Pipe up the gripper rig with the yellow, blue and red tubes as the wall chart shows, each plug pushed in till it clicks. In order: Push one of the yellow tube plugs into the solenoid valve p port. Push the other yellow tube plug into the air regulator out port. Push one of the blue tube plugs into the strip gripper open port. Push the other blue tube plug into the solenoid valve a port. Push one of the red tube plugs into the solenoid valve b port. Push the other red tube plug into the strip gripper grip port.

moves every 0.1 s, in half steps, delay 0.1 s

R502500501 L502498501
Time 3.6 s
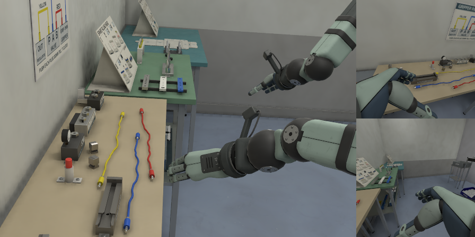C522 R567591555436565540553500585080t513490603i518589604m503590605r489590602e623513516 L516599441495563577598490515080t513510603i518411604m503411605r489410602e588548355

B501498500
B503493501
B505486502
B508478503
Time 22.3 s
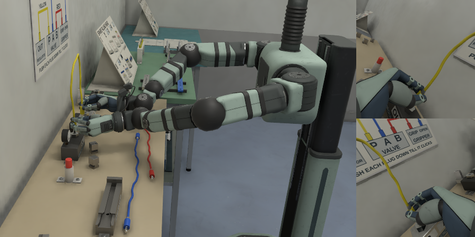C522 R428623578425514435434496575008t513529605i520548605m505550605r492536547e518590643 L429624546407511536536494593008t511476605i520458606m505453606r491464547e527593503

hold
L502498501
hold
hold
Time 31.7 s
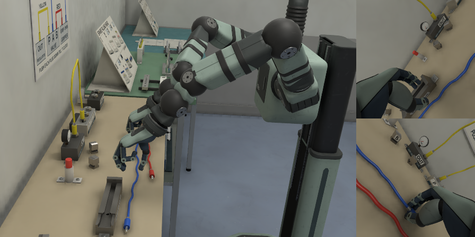C522 R476645570500599510400500496011t513525605i521546606m506551605r492534556e527559616 L479627488500600490600500503032t512483605i520439606m505439605r492466555e562538488

Rt502522492i498494497m499491496
Rt502521492i498491496m499490495r500500497
hold
Rr500500498
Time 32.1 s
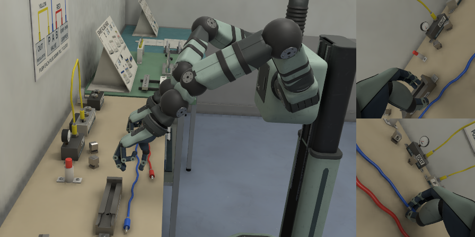C522 R476645570500599510400500496008t512528604i520547605m505550605r492534553e527560616 L479627488500600490600500503032t512483605i520439606m505439605r492466555e562538488

Rm500490496r500500498
hold
Rr500500498
hold
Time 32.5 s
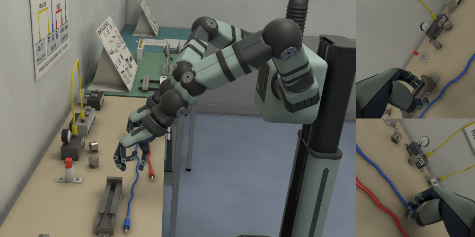C522 R476645570500599510400500496008t512528604i520547605m506550605r492534551e527560616 L479627488500600490600500503032t512483605i520439606m505439605r492466555e562538488

Rr500500498
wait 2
R500490510r500501499 L503498507
R502480521 L501500513
R501474543 L502502521
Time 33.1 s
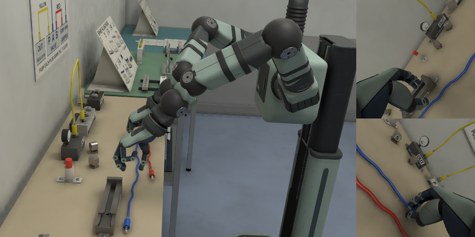C522 R476644571500599510400500496008t512528604i520547605m506550606r492534549e527559617 L479627488500600490600500503032t512483605i520439606m505439605r492466555e562538488

R499476563 L502502528
R498482582r500501499 L501502533
R501488592 L499504536
R500492596 L499506536498498499500
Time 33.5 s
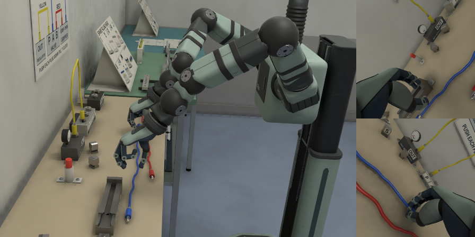C522 R475640583500599510400500496008t512528604i520547605m506550606r492535548e527553628 L479628493500600490600500503032t512483605i520439606m505439605r492466555e560537490

R500494596 L501508536
R500498596e502494583 L501510536
R500500596e505498582 L501512533
R500502586e507500572 L500514527
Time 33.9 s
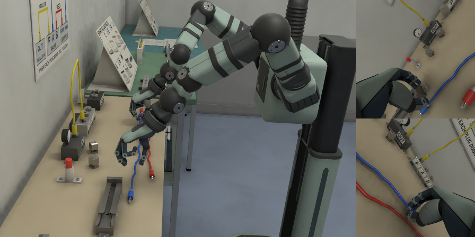C522 R475639603499599510400500496008t512528604i520547605m506550606r492536547e527549645 L478630500501599490600500504032t512483605i520439606m505439605r492466555e556536494

R499502573e508500560 L501514523
R501500553e508502543 L502512514
R502500538 L503510507
R502500521
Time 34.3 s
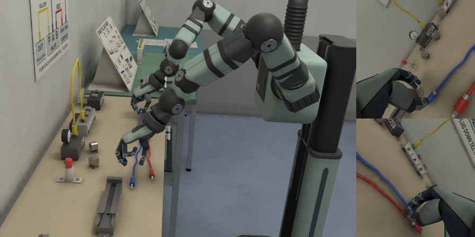C522 R474639618499599510400500496008t512528604i520547605m506550606r492536547e529549659 L478633505501599489600500504032t512483605i520439606m505439605r492466555e553537496

L502500501
hold
hold
L501520508t500497500i500502500m500502500
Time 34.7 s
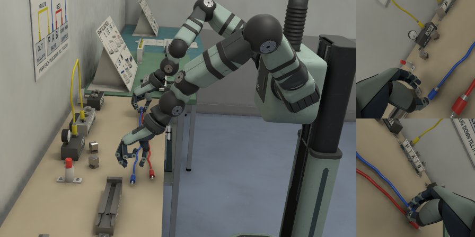C522 R474640621499599510400500496008t512528604i520547605m506550606r492536547e530549661 L478634505501599490600500504032t512483605i520439606m505439605r492466555e553538496

L501540516t500495499i500503499m500502499
L501548516499498502500t501490499i499506499m500505499r500500498
L501542508t500499500i500501500m500501500r500500501
L502534504r500500501
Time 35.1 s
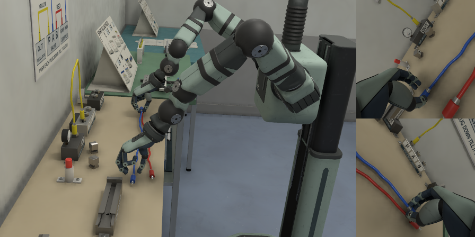C522 R474640621500599510400500496008t512528604i520547605m506550606r492536547e530549661 L478642507500599489600500505021t513477604i520443605m505442605r492466554e548541497

L502522501r500500501e486522492
L503512500i500499500e493514493
hold
Li500498500
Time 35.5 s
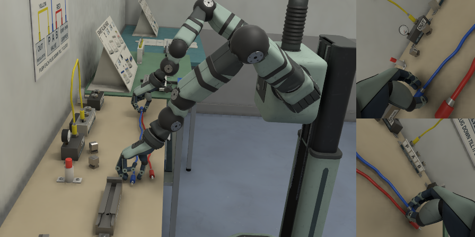C522 R474640621499599510400500496008t512528604i520547605m506550606r492536547e530549661 L477646507499599489600501505025t513480604i520443605m505441605r492466556e546544496

Lt500499500i500501500m500502500
Lt500496500i500504500m500505500
hold
Lt500495500i500504500m500505500
Lt500496500i500505500m500505500
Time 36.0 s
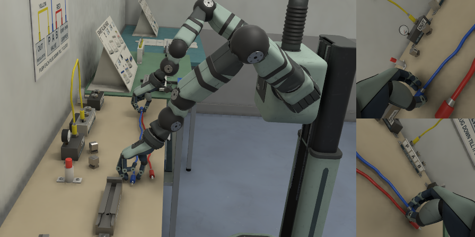C522 R474640621499599510400500496008t512528604i520547605m506550606r492536547e530549661 L477646507499599489600501505020t512477604i520444605m505445605r492466556e546544496

Lt500496500m500505500
Lt500496500i500505500m500505500
Lt500501500i500506500m500500499
Li500506500m500499499
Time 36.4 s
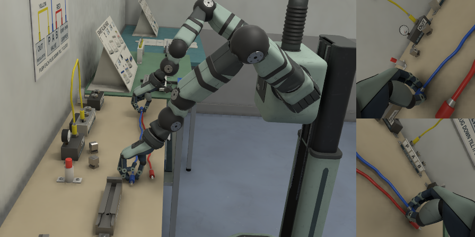C522 R474640621499599510400500496008t512528604i520547605m506550606r492536547e530549661 L477646507499599489600501505013t513474605i520448605m505450606r492466556e546544496

Li500506500
Li499507500
Lt500498499i499504499
Lt501490498i498505498m500504499r500500499
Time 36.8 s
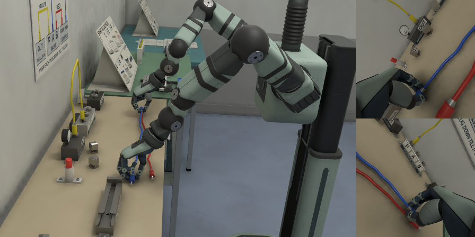C522 R474640621499599510400500496008t512528604i520547605m506550606r492536547e530549661 L477646507499599489600502505012t512476605i521453607m505449605r492466556e546544496

Lt502483495i498507496m500507497r500500497
Lt503479493i498508495m500508496
Lr500500498
Lt502480493i498512495m499508497r500500498
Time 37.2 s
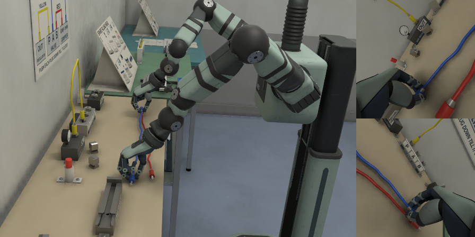C522 R474640621499599510400500496008t512528604i520547605m506550606r492536547e530549661 L477646507499599489600501505008t512473604i520454606m505451604r492466553e546544496

Li498511496r500500498
Lr500500498
R502496501 L506502502
R502482501 L506486502r500500498
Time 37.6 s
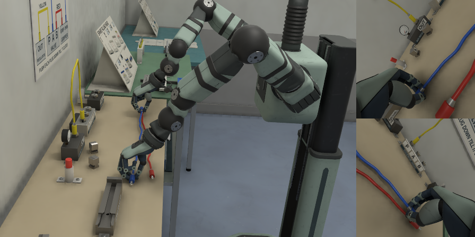C522 R474640621499599510400500496008t512528604i520547605m506550606r492536547e530549661 L477646507499599489600501505008t512473604i521454606m504450605r492466551e546544496

R502466501 L504464501501500498500
R502446504491500499500 L503436502510502500500
R503434510481500499500 L504422508520502500500m500509496r500499498
R503438517471500499500 L504428515529500501500
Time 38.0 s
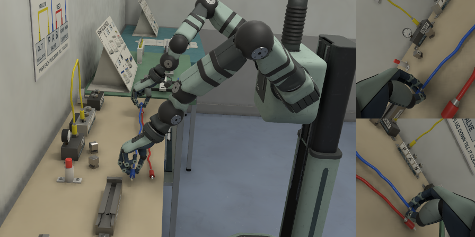C522 R474633621500600508400500496008t512528604i520547605m506550606r492536547e532545663 L478639507500600492600500504008t512472604i521454606m504450605r492466549e550541495

R502454521464500499500 L502444521536500501500
R497464525461500496500 L497456528539500501500
R496470526461498496500 L494460535539500501500r500499499
R493472530460500498500 L492466541539500504500
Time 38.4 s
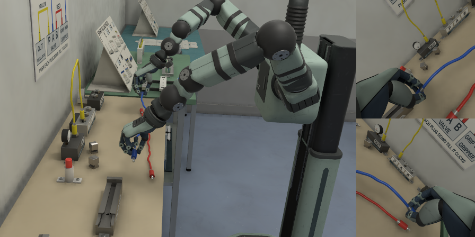C522 R473622624502598481400501495008t512528604i520547605m506550606r492536547e543547683 L477626513499598520600500504008t512472604i521454606m505450605r492465547e561541486

R492476531460502501500e533550573 L491468547540500506500
R492478531462504505500 L490474552537496510500
R489484532463506508500 L489478553535492513500
R489486529463508510500 L489482553536488516500
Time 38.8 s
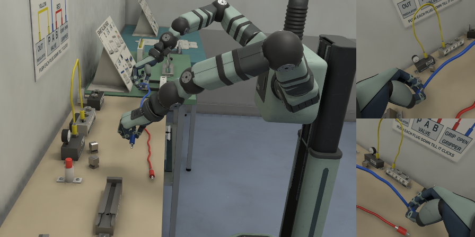C522 R472617629501590457400499496008t512528604i520547605m506550606r492536547e548554695 L475620523495590543600503506008t512472604i521454606m505450605r492464547e562545482

R489490529465512511500 L487486555534486517500
R489490529467512511500 L488488558533486516500
R486492529466514510500 L486490561533484516500
R486494527466514510500 L484492563533482516500
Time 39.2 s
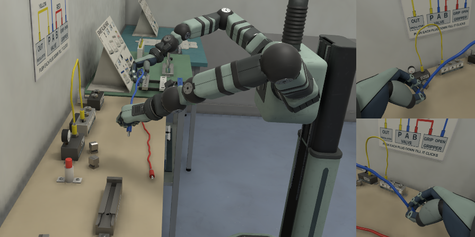C522 R468614635491576436400492505008t512528604i520547605m506550606r492536547e555564704 L471617535481576562598511517008t512473604i521454606m505450605r492464547e561551479

R486496527467514508500 L483494564534482515500
R487498525466516505500 L485496566533482512500
R486498522466516505500 L484498567533480512500
R485500521466518505500 L483500569533480512500
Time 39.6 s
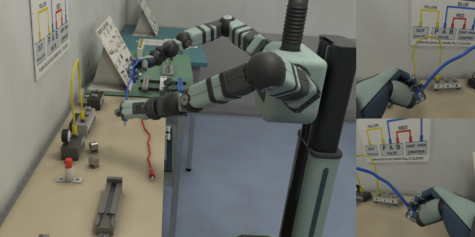C522 R464612640478555420403489520008t512528604i520547605m506550606r492536547e560574709 L466615551463554576593515535008t512473604i521454606m505451605r492464547e550558482

R484502518466518505500 L483500569532480511500
R487502515468518504500 L483502569531480508500
R488502513468518504500 L483502569533480506500
R486502512467518501500 L483502572533478506500e437546563
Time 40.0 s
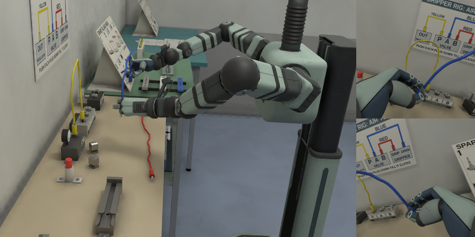C522 R460612644466534412406493534008t512528604i520547605m506550606r492536547e560579709 L462615566449533579585510551008t512473604i521454606m505451605r492464547e536565493

R483502513470520501500 L483502572531474505500e441548568
R477500518477524501500 L476502571525470503500e446552572
R471500523484528501500 L466500567515466503500e454568570
R458500524492532501500 L455498559508462503500
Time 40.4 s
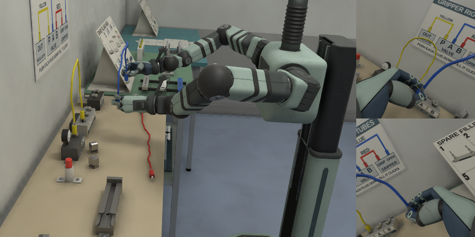C522 R455612648452517414413501549008t512528604i520547605m506550606r492536547e557582708 L456615581433516572573501568008t512473604i521454606m505451605r492464547e525576507

R446500520499532502500 L443498545503460500500
R437496509502532501500 L435498529501460498500
R435496498500532500500 L433500518501460498500
R437498492500530500500 L439498510502466501500
